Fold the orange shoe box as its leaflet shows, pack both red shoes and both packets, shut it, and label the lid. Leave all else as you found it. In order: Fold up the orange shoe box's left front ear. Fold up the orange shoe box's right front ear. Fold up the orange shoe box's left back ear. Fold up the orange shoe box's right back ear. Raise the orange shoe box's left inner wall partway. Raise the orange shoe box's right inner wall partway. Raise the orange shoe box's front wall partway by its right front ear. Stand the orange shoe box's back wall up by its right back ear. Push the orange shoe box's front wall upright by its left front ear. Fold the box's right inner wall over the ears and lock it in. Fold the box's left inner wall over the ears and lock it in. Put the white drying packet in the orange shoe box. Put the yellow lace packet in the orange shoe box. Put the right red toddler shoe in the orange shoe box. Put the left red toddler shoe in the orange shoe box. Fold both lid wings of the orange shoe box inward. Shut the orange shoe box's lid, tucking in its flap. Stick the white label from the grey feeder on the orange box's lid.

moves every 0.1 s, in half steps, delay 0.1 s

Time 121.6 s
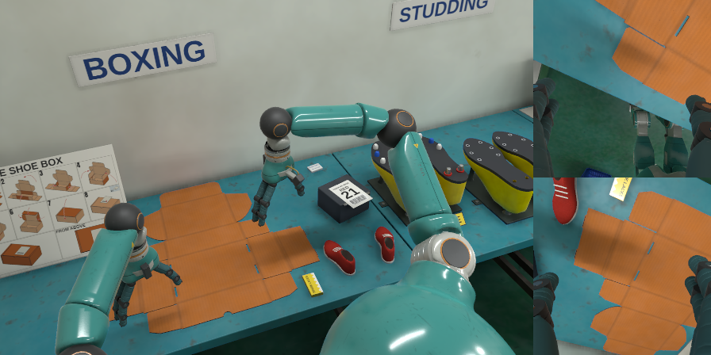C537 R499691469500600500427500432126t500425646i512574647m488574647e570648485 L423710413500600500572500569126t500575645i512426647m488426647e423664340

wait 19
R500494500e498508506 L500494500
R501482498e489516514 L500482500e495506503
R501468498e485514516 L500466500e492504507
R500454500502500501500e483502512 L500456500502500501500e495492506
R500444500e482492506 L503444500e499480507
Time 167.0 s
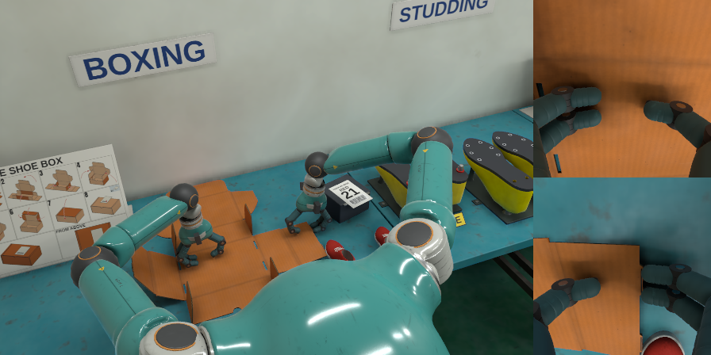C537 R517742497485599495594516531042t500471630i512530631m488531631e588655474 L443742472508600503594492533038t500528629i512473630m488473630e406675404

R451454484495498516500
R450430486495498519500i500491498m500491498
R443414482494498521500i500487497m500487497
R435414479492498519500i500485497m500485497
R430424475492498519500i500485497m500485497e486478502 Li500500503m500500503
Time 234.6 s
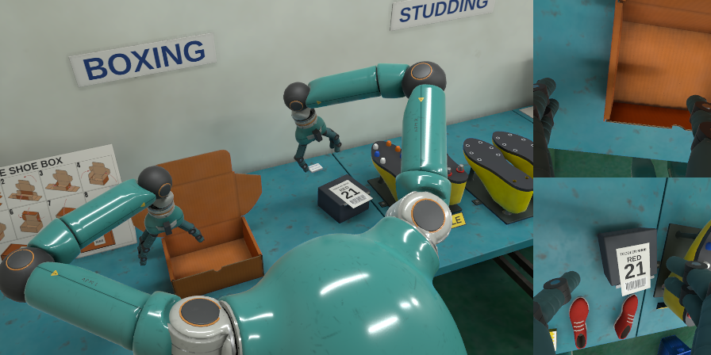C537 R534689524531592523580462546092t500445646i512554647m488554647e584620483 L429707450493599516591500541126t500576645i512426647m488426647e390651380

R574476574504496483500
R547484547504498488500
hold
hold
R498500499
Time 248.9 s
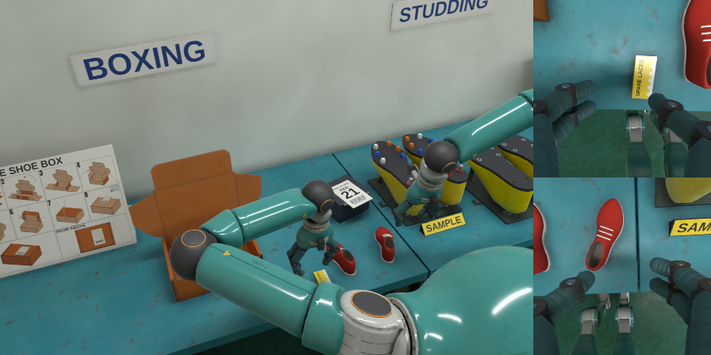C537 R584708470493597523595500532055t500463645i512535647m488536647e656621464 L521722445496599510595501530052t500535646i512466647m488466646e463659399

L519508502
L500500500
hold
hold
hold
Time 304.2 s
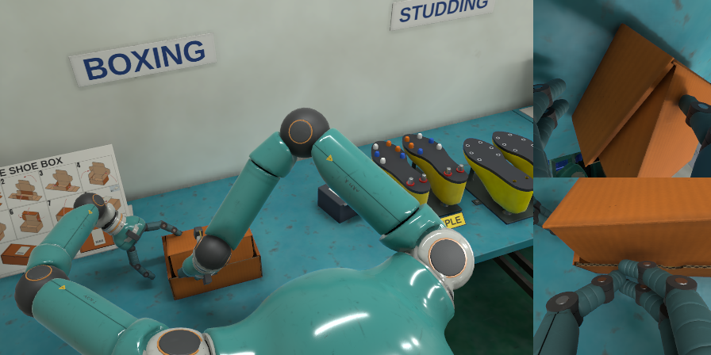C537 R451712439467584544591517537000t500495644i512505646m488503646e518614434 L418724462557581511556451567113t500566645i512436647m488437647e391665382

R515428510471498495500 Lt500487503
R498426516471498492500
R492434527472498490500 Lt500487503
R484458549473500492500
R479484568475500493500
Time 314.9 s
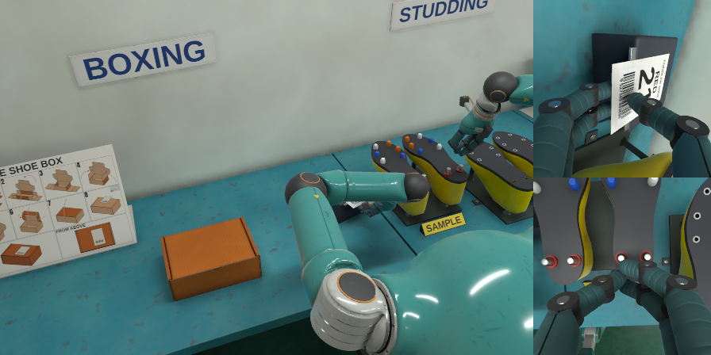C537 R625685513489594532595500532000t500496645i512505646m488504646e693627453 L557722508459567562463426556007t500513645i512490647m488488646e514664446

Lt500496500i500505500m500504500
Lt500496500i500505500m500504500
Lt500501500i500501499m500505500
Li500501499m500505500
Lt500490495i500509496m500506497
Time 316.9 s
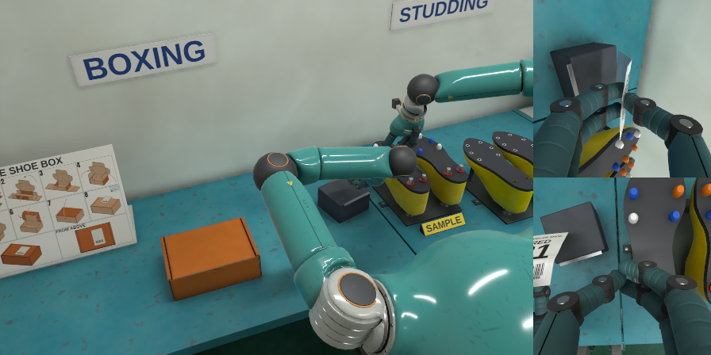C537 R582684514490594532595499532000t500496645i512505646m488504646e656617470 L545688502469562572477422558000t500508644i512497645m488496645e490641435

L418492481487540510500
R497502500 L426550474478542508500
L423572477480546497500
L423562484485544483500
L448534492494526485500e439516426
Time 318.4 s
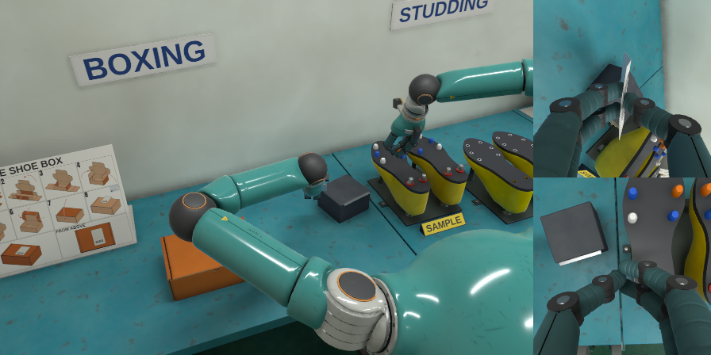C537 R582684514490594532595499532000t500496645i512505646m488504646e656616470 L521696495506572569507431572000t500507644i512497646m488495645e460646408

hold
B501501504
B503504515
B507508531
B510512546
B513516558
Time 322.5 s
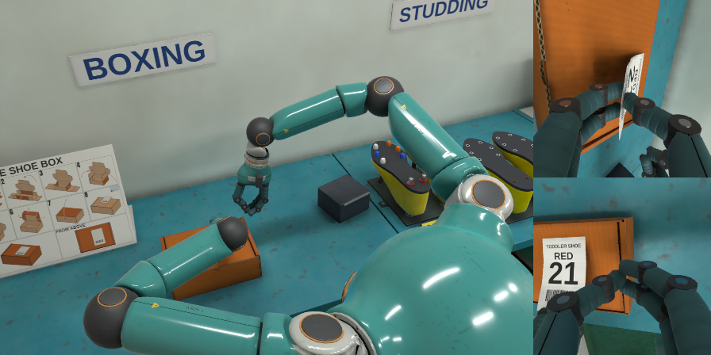C537 R479705484480598496593520530000t500496645i512505646m488504646e562630490 L458712458472570566473429565000t500507644i512497646m488495645e433656359

L502520491
hold
hold
hold
hold
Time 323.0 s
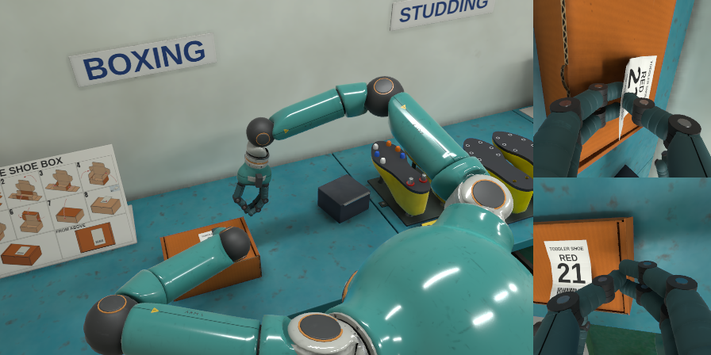C537 R479705484480598496593520530000t500496645i512505646m488504646e562630490 L458715456472570566473429565000t500507644i512496646m488495645e433657358

L502500501
L503502502
hold
hold
hold
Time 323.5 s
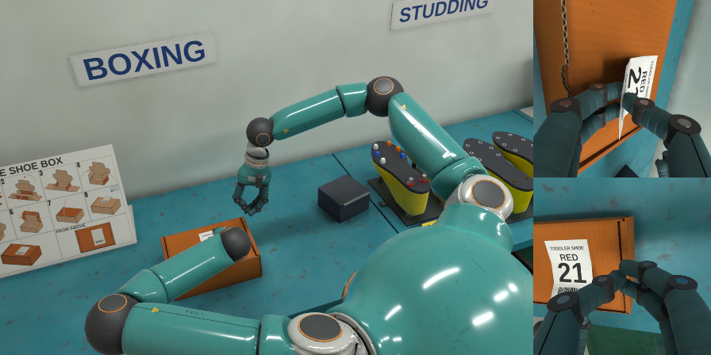C537 R479705484480598496593520530000t500496645i512505646m488504646e562630490 L458715456472570566473429565000t500507644i512496646m488495645e433658358

R459510490
R418520481500498500500
R402526475500496500500
R405524478500496500500
R425530481
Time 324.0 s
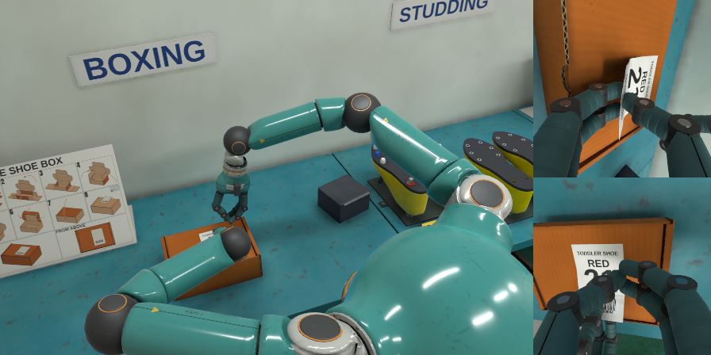C537 R460709479481598495593519532000t500496645i512505646m488504646e544639480 L458715457472570566473429565000t500507644i512496646m488495645e433658359

R446536485
R468538492502500501500
R486536499
R496530502
R499520502
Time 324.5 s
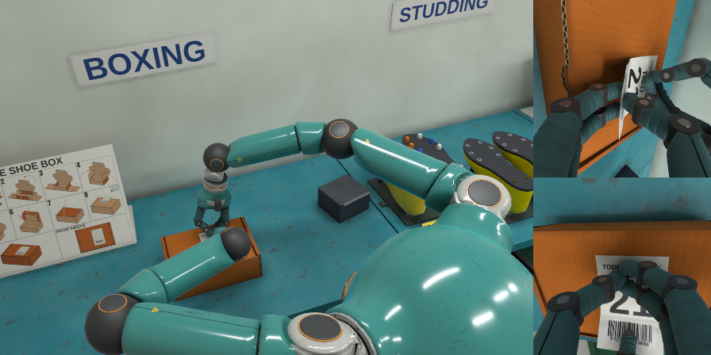C537 R452718477481598496592520533000t500495645i512505645m488502645e536648474 L458715457472570566473428565000t500507644i512496646m488495645e433658358

R500520500m500499500
R500520500 Lt500480488i500514493m500512494
R500520500t500506497i500498500m500496499 Lt500493497i500505498m500504498
Rt500516491i500491496m500489495 Lt500501500i500499500m500499500
Rt500525484i500484491m500482490 Lt500502500i500498500m500498500
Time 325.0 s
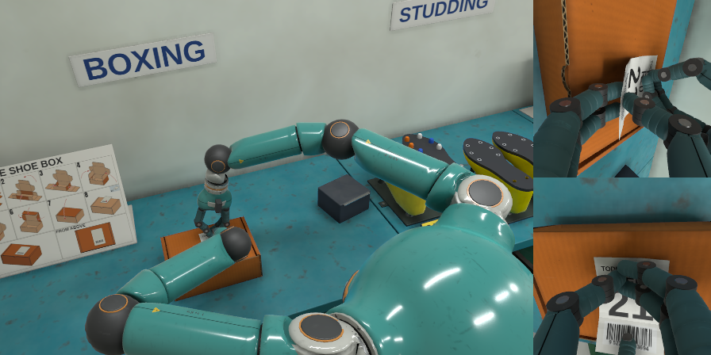C537 R452718477480598496592520533000t500497643i512502644m488501644e536648474 L458715456472570566473429565000t500509645i512495646m488493645e433658358

Ri500484491m500482490 Lt500503500i500496500m500497500
Ri500485492 Lt500504500i500495500m500496500
Rt500522486 Lt500512500i500483500m500487501
Lt500511500i500480499m500487501
Lt500509500i500481499
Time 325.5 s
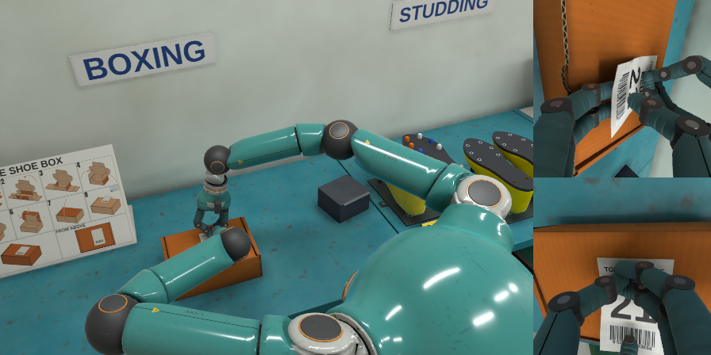C537 R451719477479598496592521533000t500499642i512501643m488500644e536648474 L458715457472570566473428564019t500519645i512483647m488483646e433658359

Li500485498m500495500
L501500496i500489499
L500502500m500498500
L498504503
L498504499i500492501
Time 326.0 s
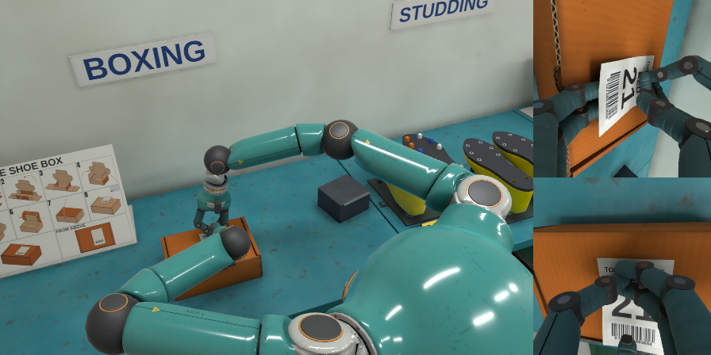C537 R451719477479598496592521533000t500499642i512501644m488500644e536648474 L458715458472570566473428564029t500523645i512476645m488477646e433658359

L502504491i500493502
L504506485i500494502
L505506481i500495502
L506504479i500494502
L506504479m500500501
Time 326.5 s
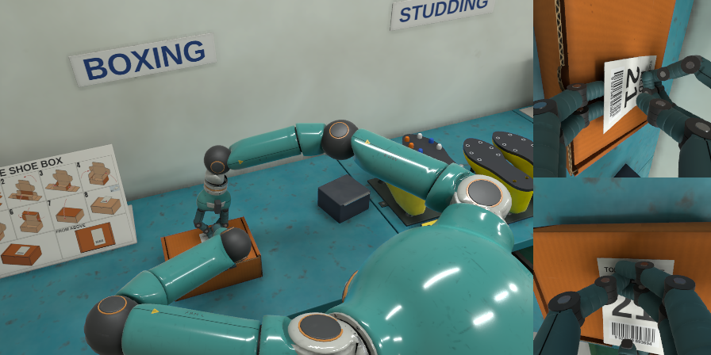C537 R451719477479598496592521533000t500499642i512501644m488500644e536648474 L459715455472570566473428564028t500523645i512478646m488477646e433658357

L507506475i500493502e498494486
L508508471
L505508481
L501506493m500499500
hold
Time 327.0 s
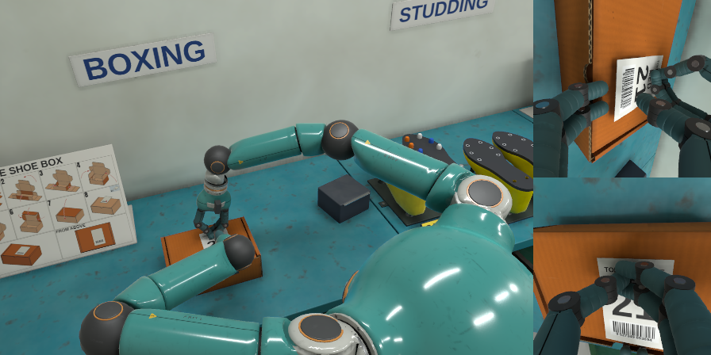C537 R451719477479598496592521533000t500499642i512501644m488500644e536648474 L460715450472570566473428564027t500523645i512478647m488479647e433657354

Lm500498500
R505514504 L499504494
R506498502500498497500 L498498468m500498500
R511480493t500521487m500484491 L492490440
R518476458500500497500t500511493i500494496m500493495 L473478425m500500499
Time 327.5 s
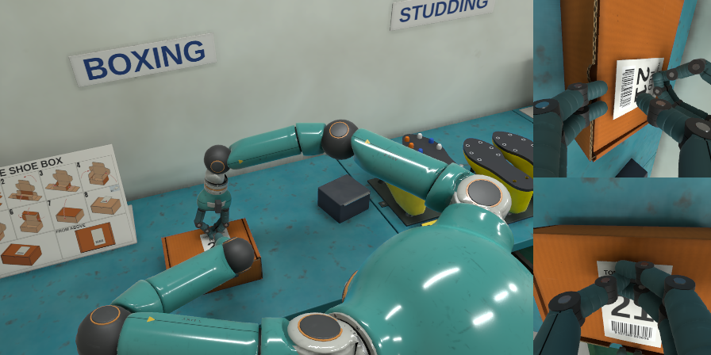C537 R452717477481598495592520534000t500499642i512502644m488500644e537647475 L460714444472570566473429565031t500523645i512473648m488477647e432656348

R521484425501500496500t500491500i500510501m500511500e508456493 L457468429i500502500m500501500
R517508434502500494500t500480503i500522503m500520502 L446468434i500505499
R506522461t500479503i500519503 L443468437i500506498
R498524483500500497500t500482503i500515502m500517502 L443470437i500504499
R497510495 L449470442
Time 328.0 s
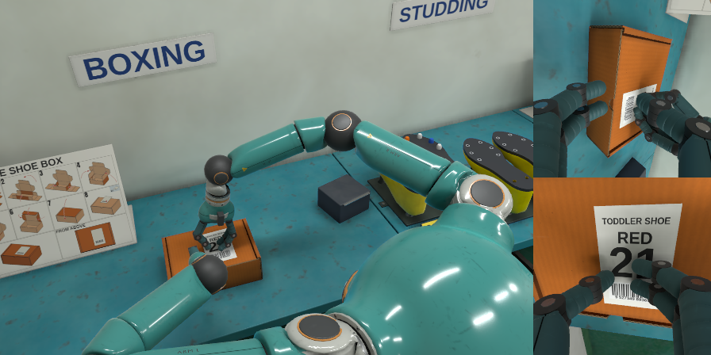C537 R455718464483599497593517533025t500477645i512520645m488519645e537641472 L445704424472570566473429565028t500523645i512477647m488478647e438645319

R497498495501500496500i500508501m500509501 L467480464
R501486493503500490500t500498500i500508502m500508502
R520486488507500482500m500505501
R541498481509500476500i500501500m500501500
R530514485506500479500i500498500m500498500
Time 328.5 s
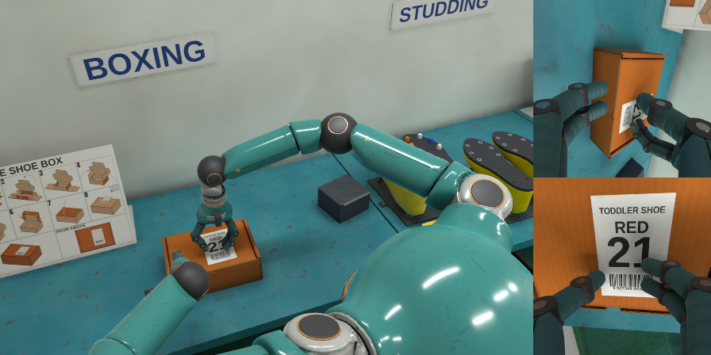C537 R459716461495600502594504534036t500474646i512527647m488527647e534640468 L442702421472570566473429565028t500523645i512478647m488478647e441643312

R506524492504500485500
R496524499
Ri500499500
R500500500 L500502500
R498488506
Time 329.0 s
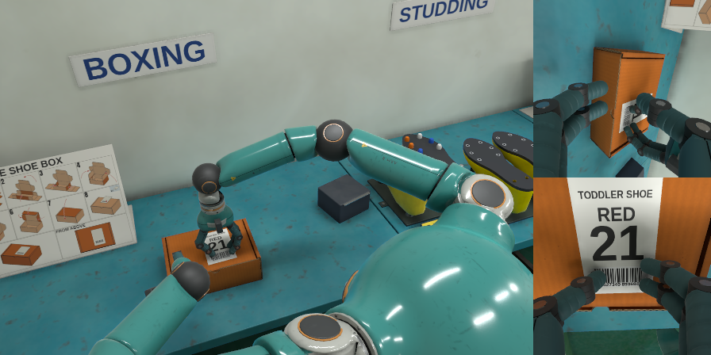C537 R460718460502600504594497534034t500474645i512525647m488525647e531642465 L442703421472570566473429565028t500523645i512478647m488478647e441643312

R485484534
R478492559
R484512546
R494522521
R499518504
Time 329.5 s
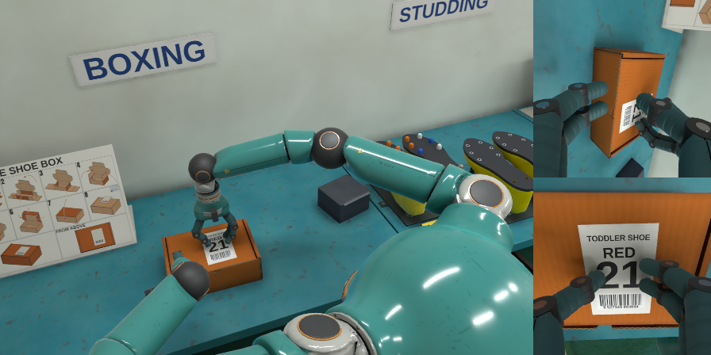C537 R457718469501600503594498534033t500474645i512525647m488525647e529647463 L442702421472570566473429565028t500523645i512478647m488478647e441643312

R502512501
R502500501
R499488504
R491486521
R486490537
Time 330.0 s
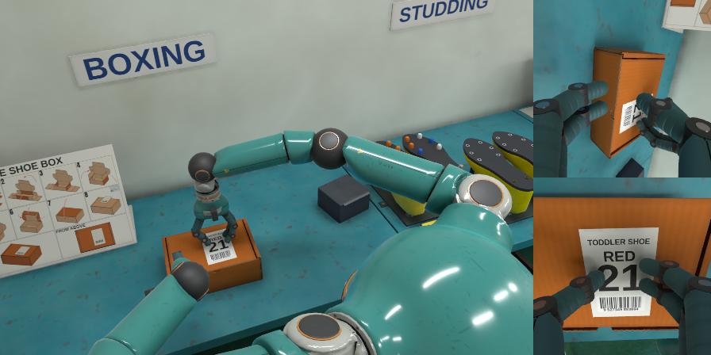C537 R455715472502600503594497534034t500474646i512525647m488525647e529648462 L442703421472570566473429565028t500523645i512478647m488478647e441643312

R484500546
R488508534
R495520516
R498520506
R500514503
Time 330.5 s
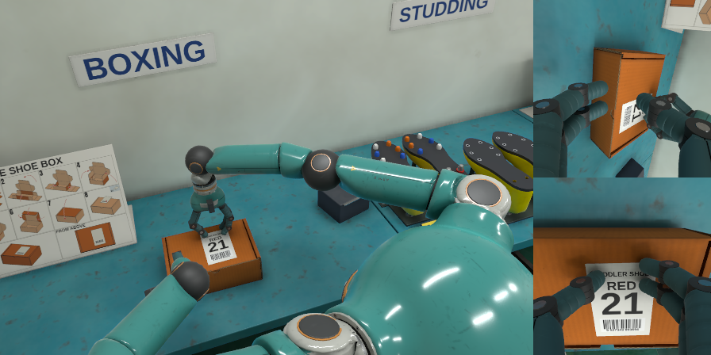C537 R453717478501600503594498534033t500474645i512525647m488525647e524656455 L442702421472570566473429565028t500523645i512478647m488478647e441643312

R500506503
R500492503
R506480502m500501500
R517474498500500503500
R527476496499500504500
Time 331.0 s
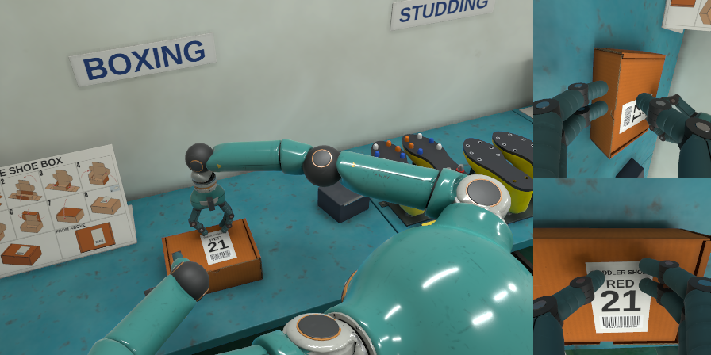C537 R456713478500600504594498534034t500474646i512525647m488525647e527651461 L442702421472570566473429565028t500523645i512478647m488478647e441643312

R529478495496500505500
R528480494498500503500
R529480495498500503500
R543480494498500506500e555450547
R563480489497500510500e572436555 L500500500
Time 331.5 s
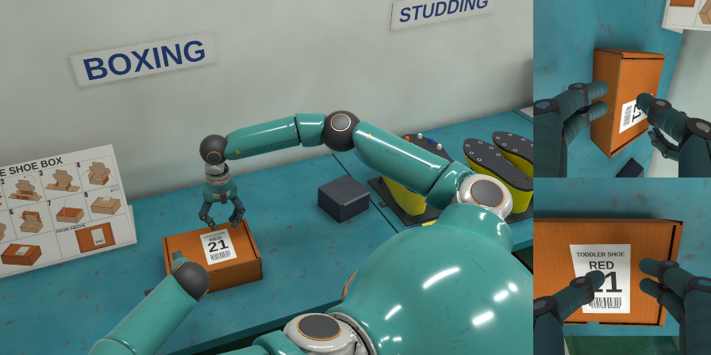C537 R465708476495600502594504534034t500474646i512525647m488525647e539638474 L442703421472570566473429565028t500523645i512478647m488478647e441643312

R579482484496500512500
R593480480493500512500
R603480477493500512500
R607478475494498513500
R597480478494498511500
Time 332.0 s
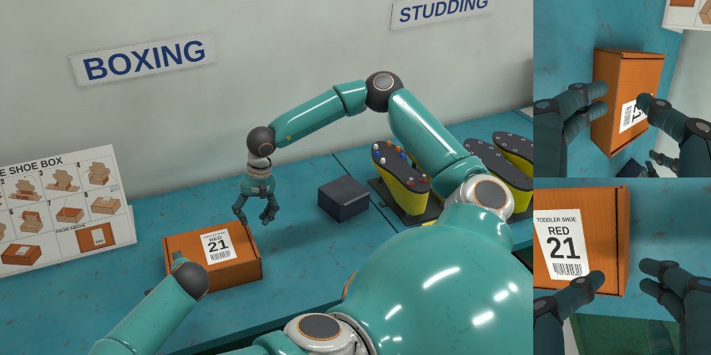C537 R488703471483599497593517533034t500474646i512525647m488525647e567623489 L442703421472570566473429565028t500523645i512478647m488478647e441643312

R558490485495498506500
R518500494
hold
R498500499
hold
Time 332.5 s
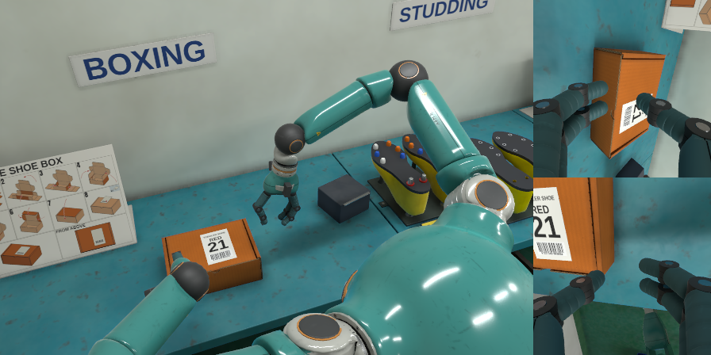C537 R496702469480598495592520533034t500474646i512525647m488525647e575621491 L442703421472570566473429565028t500523645i512478647m488478647e441643312

hold
R502502501
R503502502
hold
hold
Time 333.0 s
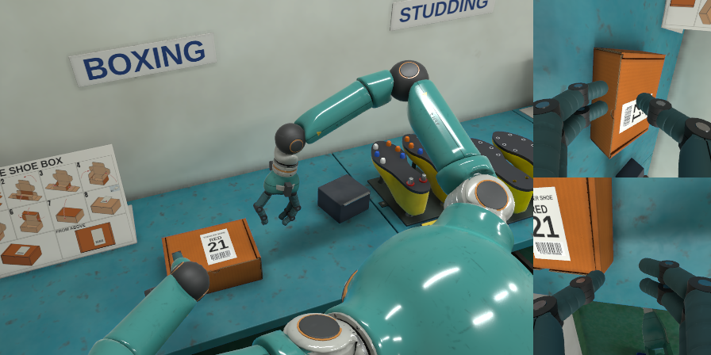C537 R496702469481598495592520534034t500474646i512525647m488525647e575621492 L442703421472570566473429565028t500523645i512478647m488478647e441643312

hold
hold
hold
hold
hold
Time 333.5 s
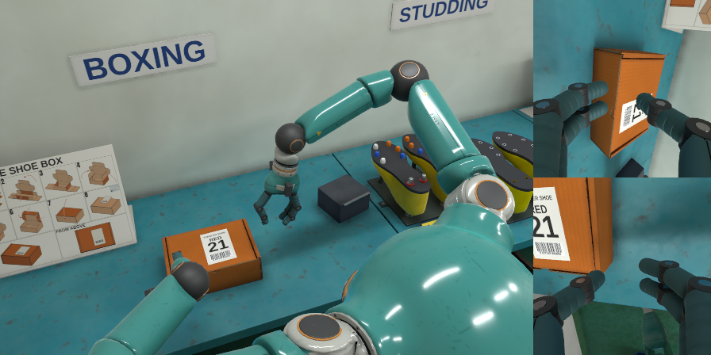C537 R496702469481598495592520534034t500474646i512525647m488525647e575621492 L442703421472570566473429565028t500523645i512478647m488478647e441643312

hold
hold
hold
hold
hold
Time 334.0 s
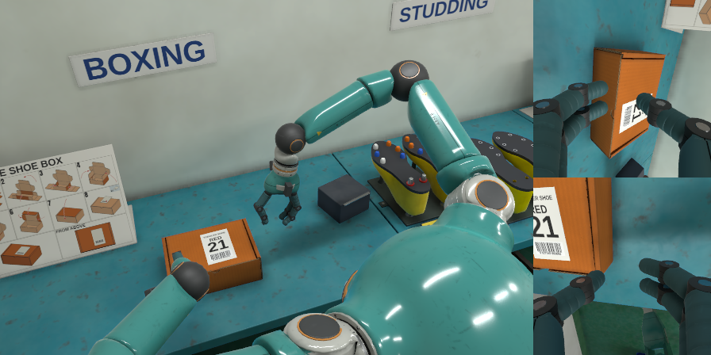C537 R496702469481598495592520534034t500474646i512525647m488525647e575621492 L442703421472570566473429565028t500523645i512478647m488478647e441643312

done
